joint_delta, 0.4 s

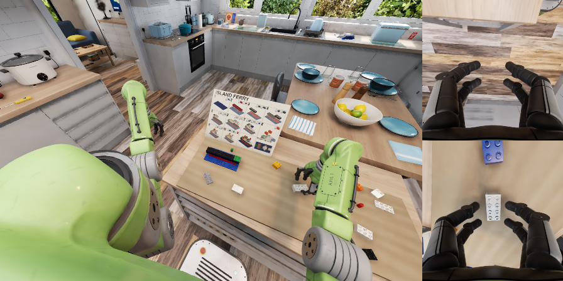R joints 2 -3 84 27 129 136 -81, 546 -212 63, 0 0 -100, -88 -47 0, 44, tips 19 -30 147, 18 30 146, -18 30 147, -18 -30 147. L joints 46 2 92 21 66 -155 23, 405 529 146, 0 0 -100, -100 -4 0, 43, tips 18 30 146, 18 -29 146, -18 -30 146, -18 30 147. Torso joints 715. Base. Camera 103 38 680, 59 31 -75, 46 -89 0

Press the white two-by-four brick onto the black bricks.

R501492478515519475517500t500500500i500500500m500500500r500500500 L500499498502499501499501t500500500i500500500m500501500r500501500 T501 B500500500
